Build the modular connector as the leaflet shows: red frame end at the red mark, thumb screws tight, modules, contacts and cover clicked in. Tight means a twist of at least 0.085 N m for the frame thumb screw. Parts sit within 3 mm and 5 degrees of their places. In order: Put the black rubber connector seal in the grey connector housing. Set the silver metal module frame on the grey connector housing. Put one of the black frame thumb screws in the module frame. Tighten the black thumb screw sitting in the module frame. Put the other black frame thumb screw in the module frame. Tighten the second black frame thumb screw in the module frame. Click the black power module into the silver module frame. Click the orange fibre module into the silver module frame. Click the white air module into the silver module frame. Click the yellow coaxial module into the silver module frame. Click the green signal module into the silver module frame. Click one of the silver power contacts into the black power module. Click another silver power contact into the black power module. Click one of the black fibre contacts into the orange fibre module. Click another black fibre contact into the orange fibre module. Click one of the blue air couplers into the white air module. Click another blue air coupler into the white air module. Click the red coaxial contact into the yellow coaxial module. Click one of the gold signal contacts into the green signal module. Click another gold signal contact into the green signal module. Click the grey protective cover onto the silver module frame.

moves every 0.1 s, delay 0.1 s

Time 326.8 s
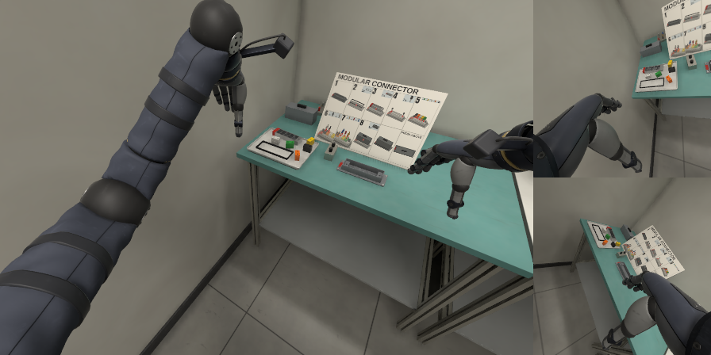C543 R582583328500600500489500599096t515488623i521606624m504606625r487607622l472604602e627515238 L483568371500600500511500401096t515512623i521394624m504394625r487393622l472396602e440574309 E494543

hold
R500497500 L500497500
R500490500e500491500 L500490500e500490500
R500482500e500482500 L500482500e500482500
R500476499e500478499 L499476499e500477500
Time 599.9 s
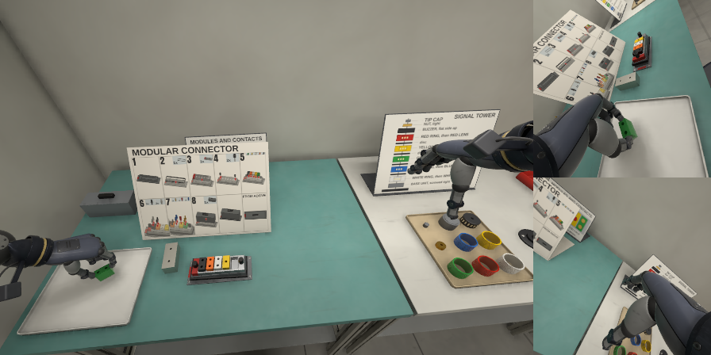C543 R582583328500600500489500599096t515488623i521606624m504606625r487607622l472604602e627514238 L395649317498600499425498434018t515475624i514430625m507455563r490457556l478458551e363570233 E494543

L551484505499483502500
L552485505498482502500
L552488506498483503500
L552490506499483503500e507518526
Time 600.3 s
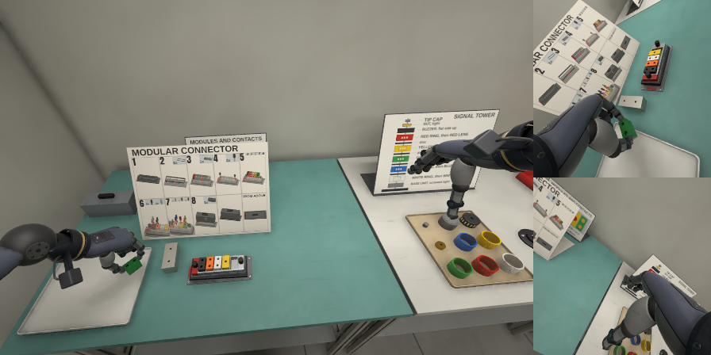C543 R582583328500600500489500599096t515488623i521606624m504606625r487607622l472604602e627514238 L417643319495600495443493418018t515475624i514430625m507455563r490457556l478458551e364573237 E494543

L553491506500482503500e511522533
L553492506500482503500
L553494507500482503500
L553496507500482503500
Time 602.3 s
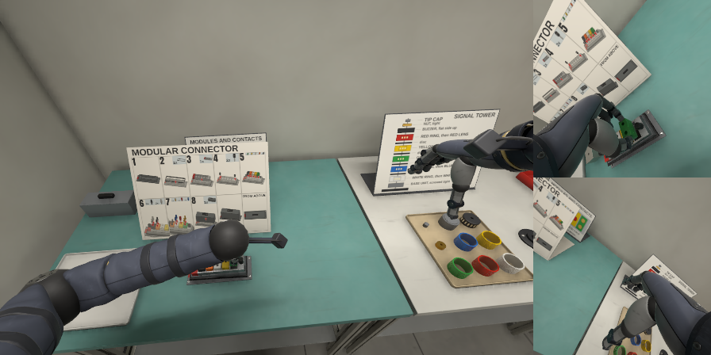C543 R582583328500600500489500599096t515488623i521606624m504606625r487607622l472604602e627514238 L478646326487599489510490401018t515475624i515430625m507455563r490457556l478458551e410607284 E494543

L499507500
L500505500
L500502501
L500501502501500500500
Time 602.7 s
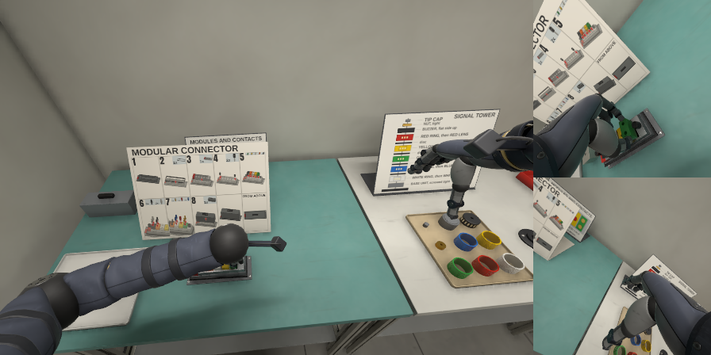C543 R582583328500600500489500599096t515488623i521606624m504606625r487607622l472604602e627514238 L478649326487599489510490401017t513475624i515430625m507455563r490457556l478458551e409608283 E494543

L500500499506500500500
L501501496510501501500
L501501497507501501500
L501500499
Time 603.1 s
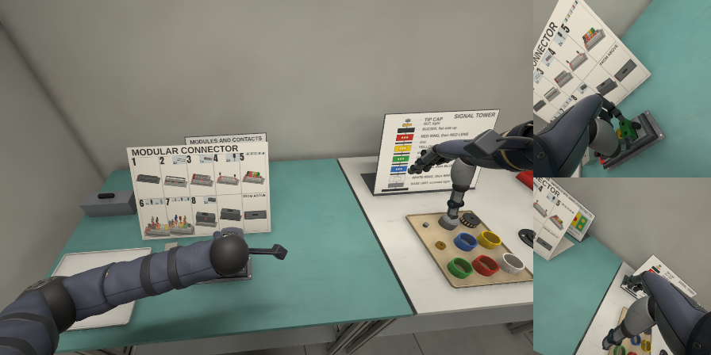C543 R582583328500600500489500599096t515488623i521606624m504606625r487607622l472604602e627514238 L478649326486599498509500400018t513475624i515431625m507455563r490457556l478458551e409609282 E494543

L500500500501500496500
L497501500501500492500
L495501499501500490500t504476492e482498488
L495501499501500490500
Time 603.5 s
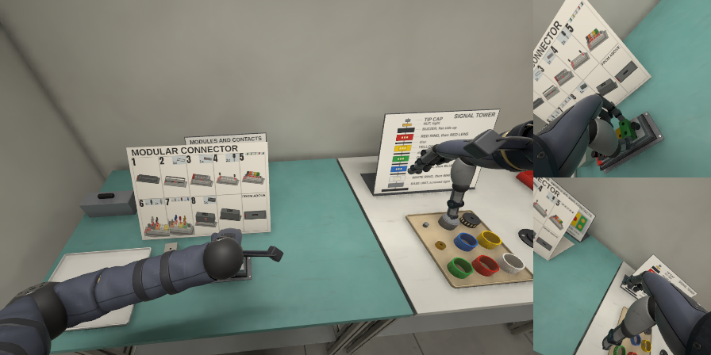C543 R582583328500600500489500599096t515488623i521606624m504606625r487607622l472604602e627514238 L478649326495600500509500400018t513475624i515431625m507455563r490457556l478458551e404609279 E494543

L497503500500500494500
L498504500
L499504500
L499504499
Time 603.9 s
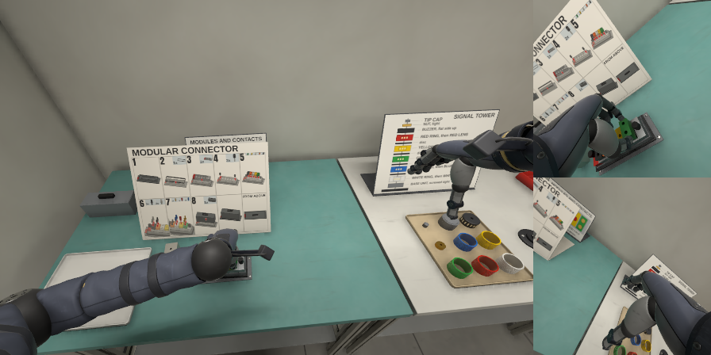C543 R582583328500600500489500599096t515488623i521606624m504606625r487607622l472604602e626514238 L477650326501600500509500400017t515475624i515431625m507455563r490457556l478458551e401609277 E494543

hold
hold
L498499500
L498494500
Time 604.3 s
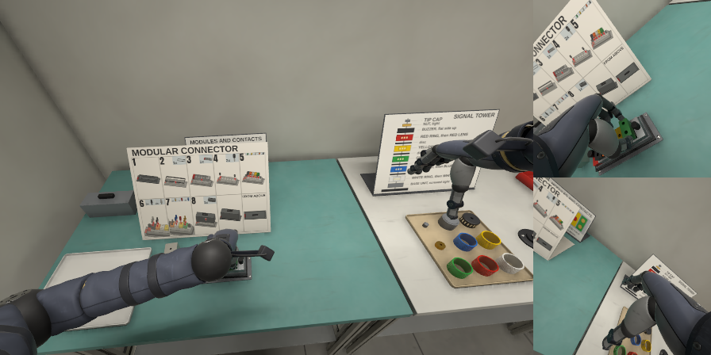C543 R582583328500600500489500599096t515488623i521606624m504606625r487607622l472604602e627514238 L477649326501600500509500400017t515475624i515430625m507455563r490457556l478458551e401609277 E494543

L499491500500500500500
L500489500
L500489499
L501490499
